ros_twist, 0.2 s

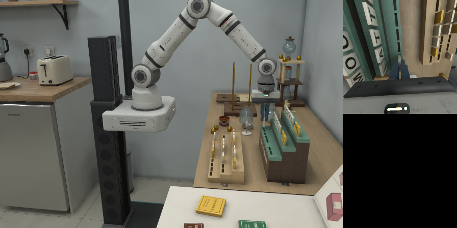R 604 -108 145, 0 0 -100, -100 0 0, 5. Base. Camera 445 -1396 577, -18 93 -31, 98 18 -3

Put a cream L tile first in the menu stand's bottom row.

twist: {linear: {x: 0.003, y: 0.001, z: -0.036}, angular: {x: 0.00, y: 0.00, z: 0.00}}
gripper: {position: 0.000}
cmd_vel: {linear: {x: 0.000, y: 0.000}, angular: {z: 0.00}}
